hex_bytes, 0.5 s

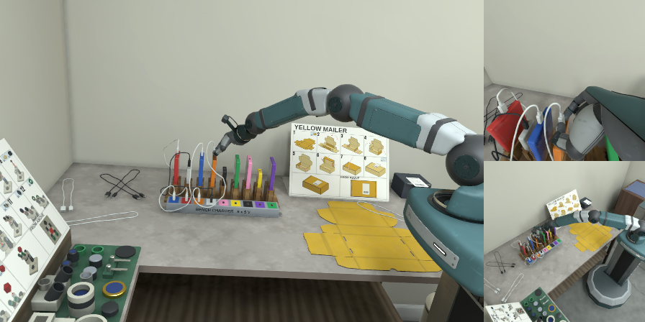R -51 528 1385, -61 79 -5, 3 8 100, 2, tips 20 34 107, 18 57 108, 6 45 63. Base. Camera 707, 4 37 93, 100 -10 0

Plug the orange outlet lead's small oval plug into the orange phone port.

7EF8298088796676DDFFF800800800800800800800800800800800800
